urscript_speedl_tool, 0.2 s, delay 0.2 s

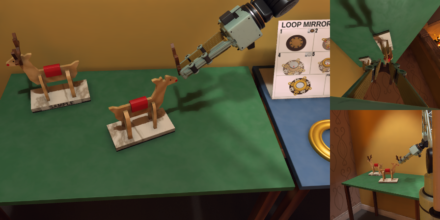R 75 618 757, -77 59 -24, 8 -27 -96, 34. Camera 856, 1 73 68, 100 -1 0

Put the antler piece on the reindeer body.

speedl(in_tool([-0.066, 0.019, 0.051, -0.20, -0.25, -0.60]), a=5)
rq_move(219)
